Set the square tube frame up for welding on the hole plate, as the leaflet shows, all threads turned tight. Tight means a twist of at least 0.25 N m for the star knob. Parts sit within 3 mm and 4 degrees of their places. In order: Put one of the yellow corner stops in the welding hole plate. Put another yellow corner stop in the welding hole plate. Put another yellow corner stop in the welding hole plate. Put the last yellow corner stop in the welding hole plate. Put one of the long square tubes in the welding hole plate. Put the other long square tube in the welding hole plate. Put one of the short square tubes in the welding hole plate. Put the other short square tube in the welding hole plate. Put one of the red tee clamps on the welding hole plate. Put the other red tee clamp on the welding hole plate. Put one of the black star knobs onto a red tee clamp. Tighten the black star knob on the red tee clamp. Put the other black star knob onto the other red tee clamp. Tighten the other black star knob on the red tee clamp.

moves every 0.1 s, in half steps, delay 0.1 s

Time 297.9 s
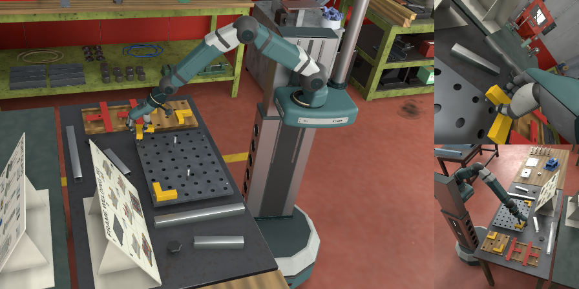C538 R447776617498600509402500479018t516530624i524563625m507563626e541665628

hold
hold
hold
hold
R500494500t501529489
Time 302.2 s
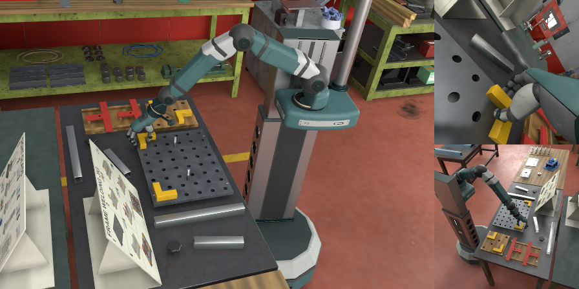C538 R450785616500599517405506468041t515519624i524575626m507575625e539668626

R522462504500498507500t500499500
R541468506501496516500
R562474509501496523500
R587474513502494530500
R606470517503494537500
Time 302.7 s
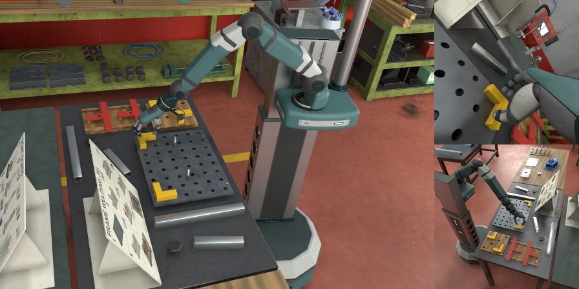C538 R460776617486598517406493466044t515517624i524576626m507577625e548655627

R617468519504494541500
R617470519506494540500
R598474515505496535500
R574480512504496527500
R547490509504498517500
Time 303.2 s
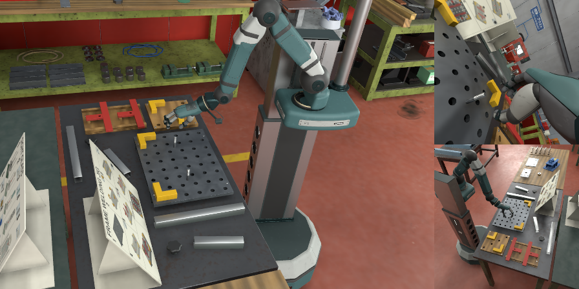C538 R486767621453586519416463461044t515517624i524576626m507577625e557646628

R526496506502498511500
R511498502501500504500
hold
hold
hold
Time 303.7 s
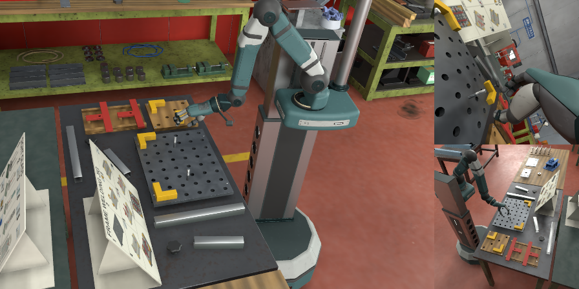C538 R491766622448583520419458459044t515517624i524576626m507577625e557646628

hold
hold
R498502501
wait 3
B499500500
B491500496
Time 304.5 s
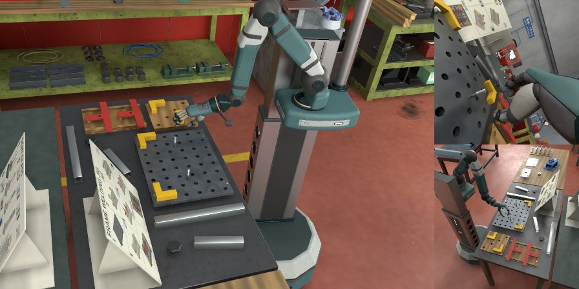C538 R491766622448583520419458459044t515517624i524576626m507577625e556646628

B476500489
B460501481
B450501476
B446501476
B450501478
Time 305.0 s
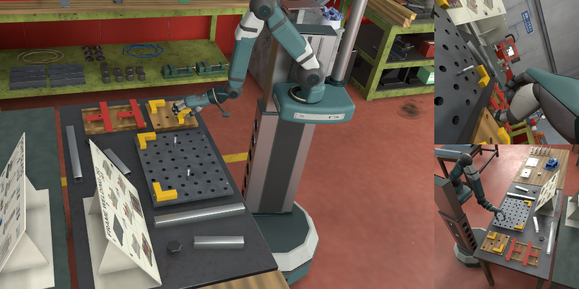C538 R488766647449583523416458464044t515517624i524576626m507577625e553646652

B459501481
B475500488
hold
hold
hold
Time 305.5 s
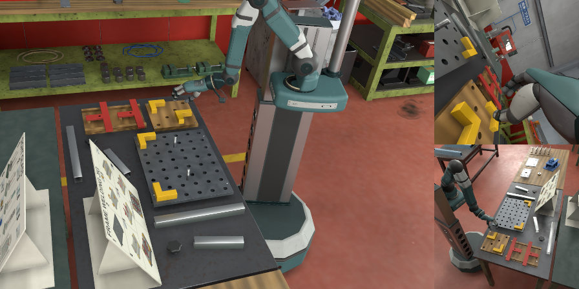C538 R486766667450583525415458468044t515517624i524576626m507577625e552646666

hold
hold
hold
R498514501500500490500
R496530505500500476500
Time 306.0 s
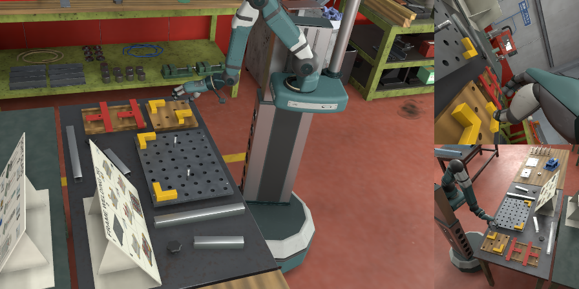C538 R486767666451583525415459468044t515517624i524576626m507577625e552646666

R491550508502500460500
R488560508502500450500
R490562507502500453500
R495556506500500461500
R498548504500500476500
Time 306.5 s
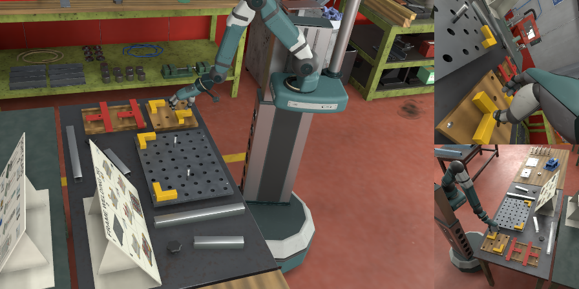C538 R485781668483595526406493468044t515517624i524576626m507577625e548650667

R498542501
R498534501501500497500
R499522503
R499510503
hold
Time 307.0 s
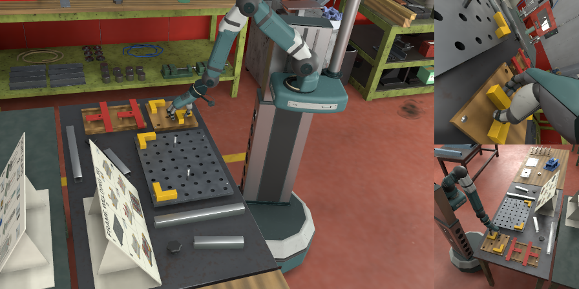C538 R485790669491596527405500468044t515517624i524576626m507577625e544655667

hold
R500502500t500505500i500494500m500495500
R502502499
R502502499t500505500m500495500
Rt500504500i500494500m500495500
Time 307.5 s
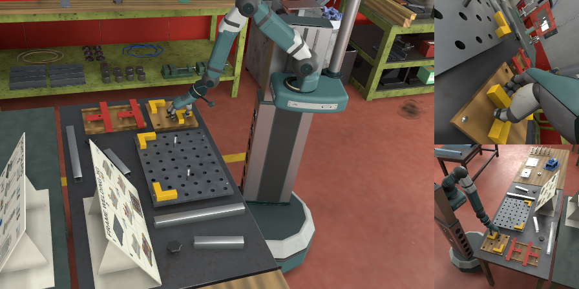C538 R485790669491596526405500468036t515521624i523572626m507572625e543655667

Rt500504500i500494500m500495500
Rt500504500i500493500m500495500
Rt500504500i500493499m500495500
Rt500504500i500493499m500495500
Rt500504500i500493500m500495500
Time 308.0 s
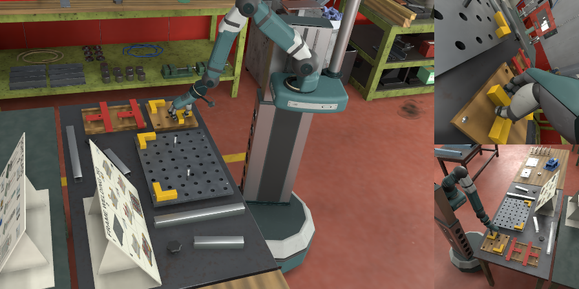C538 R485790669491596526405500468023t515527624i524565626m507565626e543655667

Rt500504500i500499500m499500500
Rt500505499i500497499m499497499
Rt501516495i499492496m499492496
Rt502525491i498486495m499486494
Rt503527490i498485495m500485494
Ri498485495
Rt503526490
hold
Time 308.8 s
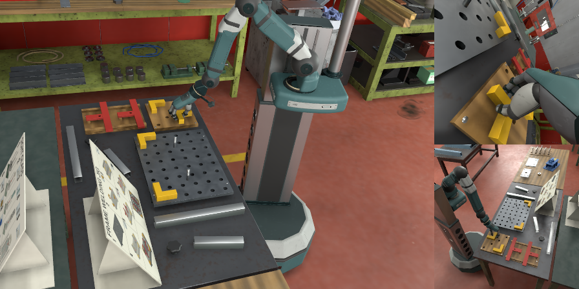C538 R485790669491596526405500468018t516530624i524563625m507563625e543655667

R501500502m498486494
R500490500
R500476500
R500462500497502499500
R502454499496506498500
R502460499491510494500
R502470499486518490500
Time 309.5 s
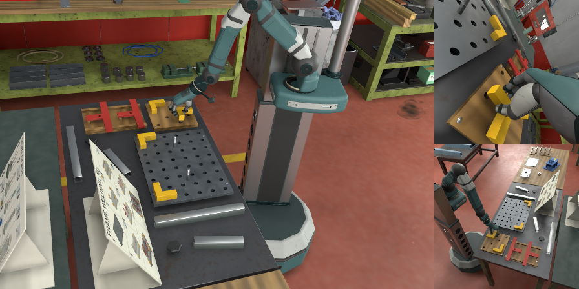C538 R485783669493597524404500470018t516529624i524563625m506562625e549649667

R502480499481526486500
R503484498476534483500
R503484498474542479500
R504482499474546477500
R504482499474548477500
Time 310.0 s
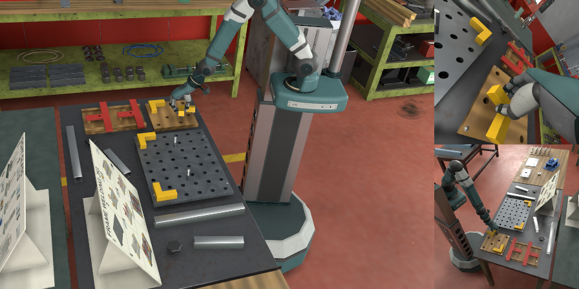C538 R487779667512599503401512499018t516529624i524563625m506562625e552646668

R506484498477550477500
R506484498479550476500t501527489
R508484497481550476500
R508486497481552476500
R508486497484552477500
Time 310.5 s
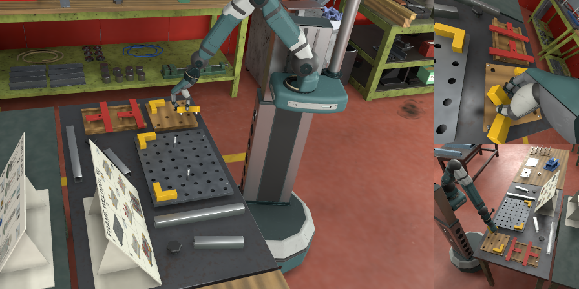C538 R489776664527593474414535537018t515529624i524562625m506563625e553645668

R509486496487552475500
R509484496490552475500
R511486495491552477500
R510486493493554476500
R510484493496554473500
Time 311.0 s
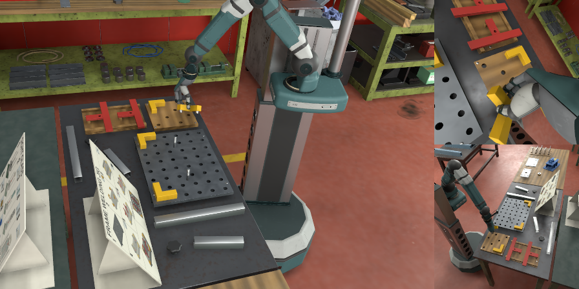C538 R492772662527583451450556566018t514530624i524562625m506563626e552646668

R510484493499554474500
R512484492502552474500
R514484493504552473500
R512482492508552473500
R512482492511552473500
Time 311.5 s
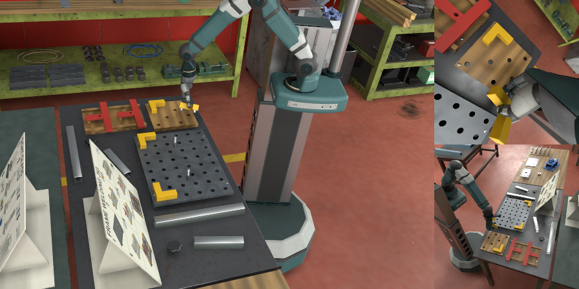C538 R494769660518578440501561579018t514530624i524562625m506563626e551647667

R513484491513550474500
R514482493516550474500t504527489
R512482492518550473500
R512482492521548474500
R512482492523546474500
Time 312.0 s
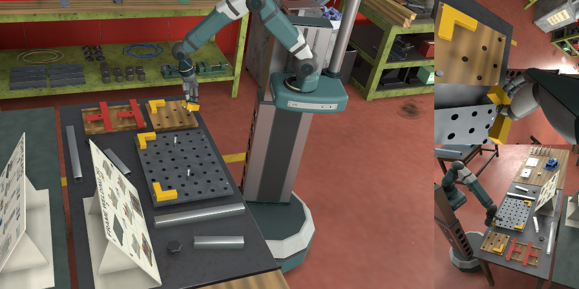C538 R497765657510583445550544575018t515530624i524563625m506563625e548650664

R512480492526544475500
R510480490531544474500
R509482492532540476500
R507484493528532481500
R507486495523526484500
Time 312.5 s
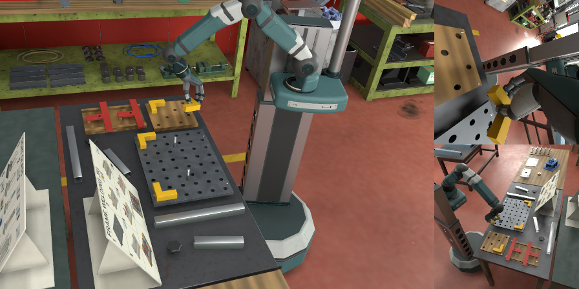C538 R500761654511593465583511555018t516530624i524563625m506562625e544655660

R506490498516516489500
R503494501510510493500
R501496502
hold
hold
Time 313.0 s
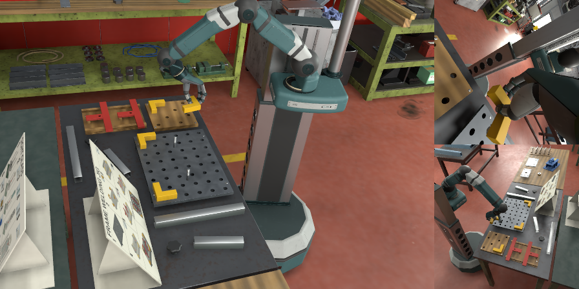C538 R501760654514595474589499546018t516529624i524563625m506562625e542657658

B502500500
B508500500
B518500500
B528500502
B536500504
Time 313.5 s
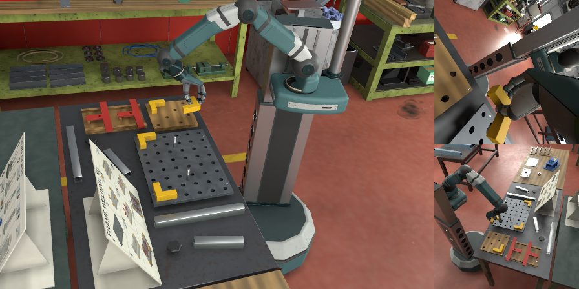C538 R501760650514595473589499545018t516529624i524563625m506562625e542657652

B544501505
B552501504
B559501501
Rt501527490i497485495m500487494 B564500499
B567500499
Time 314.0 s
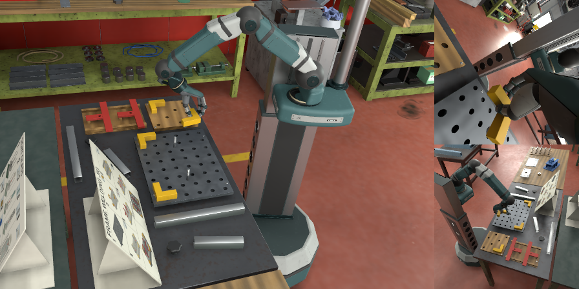C538 R502760623514595474589499546018t516529624i524563625m506562625e543657624

B570500500
B572501501
B572501500
B570500499
R499496503498500501500 B567500497
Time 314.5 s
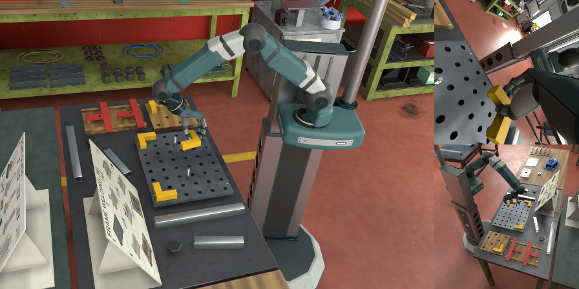C538 R503760585514595474589499546018t516529624i523562625m507562625e544657587

B563500499
B558500500
B552500499
Rt500528489i498486495m499488494 B545500499
B537500500
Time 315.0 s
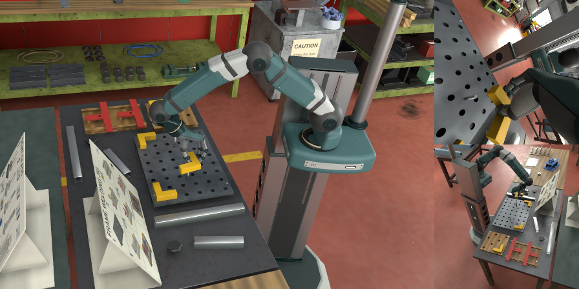C538 R504760555514595474589500546018t516529624i523562625m507562625e545657557

B527500500
B518500500
B509500499
hold
hold
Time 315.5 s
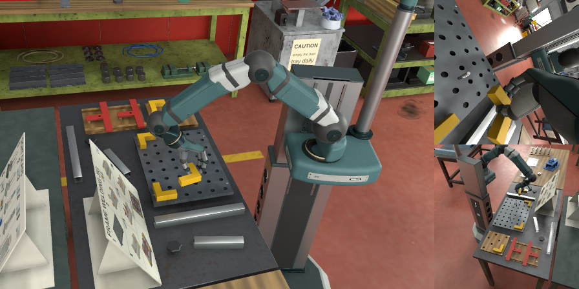C538 R504760544514595474589500546018t515529624i523562625m507562625e545657549

hold
hold
hold
R513506513498502501500
R531520527498504501500
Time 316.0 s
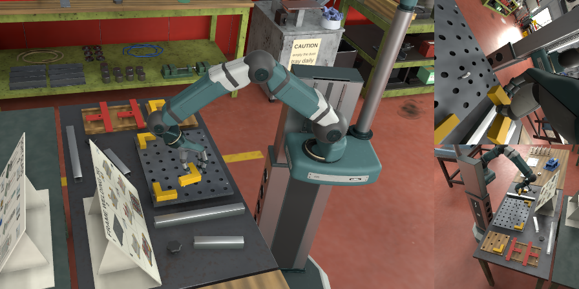C538 R504760545514595473589500546018t515529624i523562625m507562625e546657549

R553536546496508501500
R568548557496512501500
R582556560496512501500
R586556555496512501500
R578550543497512502500
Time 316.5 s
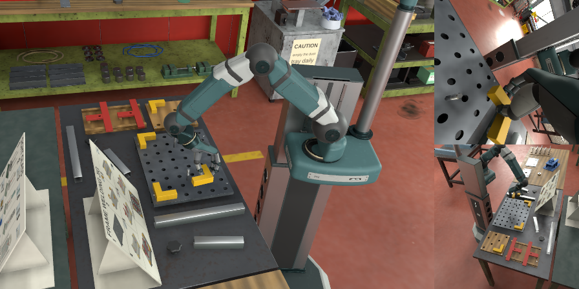C538 R521773558511594469593502538018t515529624i523562625m507562625e548654559

R566540532497510502500
R545526520498506501500
R526512509498504501500
R509502503
R503498501
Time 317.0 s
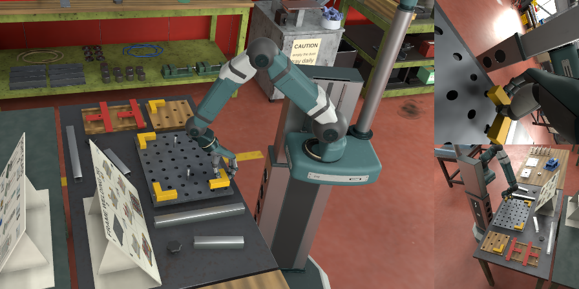C538 R534781564508594467595503531018t515529624i523562625m507562625e549654563

hold
hold
R500504500
R500512500
R498516501
R499514503
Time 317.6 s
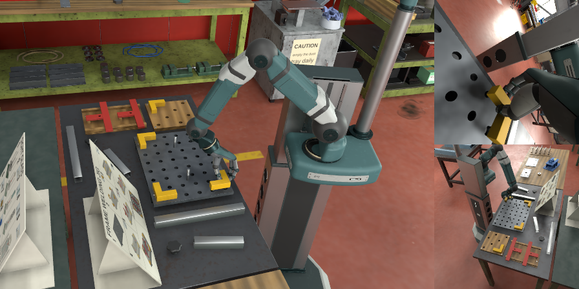C538 R533784564508594467595503531018t515529624i523562625m507562625e547656563

R501512502
R500512500
hold
hold
R501506502500500500500t501521493i499490497m499490496
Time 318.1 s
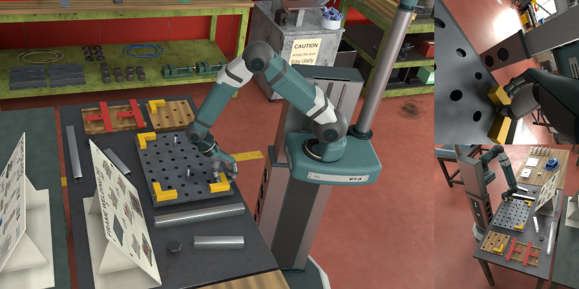C538 R533786564508594467595503531018t515529624i523562625m507563625e546657563

Rt500507498i500496499m500497499
Rt500499500i500501500m500501500
Rt500497500i500504500m500503500
Rt499496500i500506501m500505500
Rt500491500i500513501m500511500
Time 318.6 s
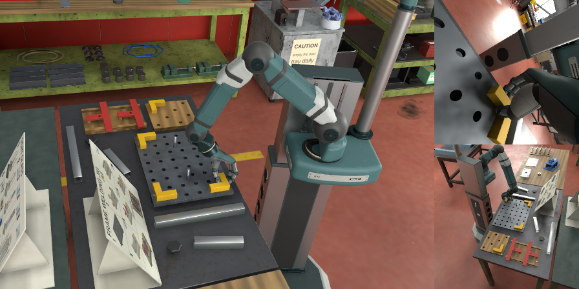C538 R533786564508594467595503531023t515526624i523563624m507565625e545657563

R501504502t500493500i500514501m500509500
Rt500496500i501516501m499505500
Ri502514501
R502504503i502512501
Ri501500500
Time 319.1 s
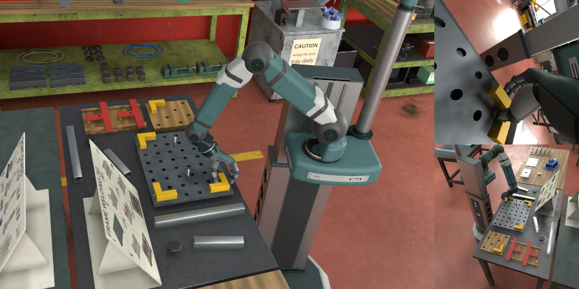C538 R533787564508594467595503531042t515520624i524579625m506574625e545658564

Ri500494500
Ri500492500
hold
hold
R500480500t500498500i500502500m500503500
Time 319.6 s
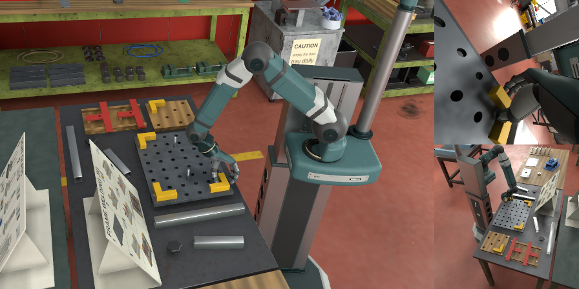C538 R534787564508594467595503531039t515520624i524574625m506574625e545658564

R500458500
R502436499t500498500
R500424500
R491428501498498504500
R481442504494494509500
